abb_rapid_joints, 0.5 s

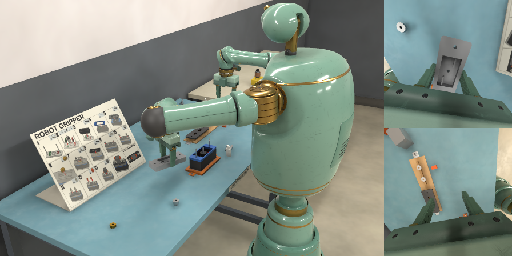R joints 70 57 -62 109 123 -126 0, 445 -303 182, 0 -1 -100, -100 -2 0, 66. L joints 90 45 -102 109 107 -90 -20, 434 198 98, 1 0 -100, 92 -38 1, 56. Torso joints 380. Base. Camera -373 1303 845, 49 -77 -41, -85 -53 -2
T_ROB_R: MoveAbsJ [70.4,57.4,-61.9,108.9,123.4,-125.8,0.3], vmax, fine, tool0;
T_ROB_R: g_MoveTo 65.7;
T_ROB_L: MoveAbsJ [89.5,44.7,-102.3,109.1,107.0,-90.3,-19.9], vmax, fine, tool0;
T_ROB_L: g_MoveTo 55.7;
Set_torso [379.8];
Set_base [0.0,0.0,0.0];

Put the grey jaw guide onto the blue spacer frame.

T_ROB_R: MoveAbsJ [70.3,57.5,-61.9,109.0,123.4,-125.7,0.3], vmax, fine, tool0;
T_ROB_L: MoveAbsJ [97.4,28.6,-103.1,107.1,115.8,-93.0,8.8], vmax, fine, tool0;
T_ROB_L: g_MoveTo 44.0;
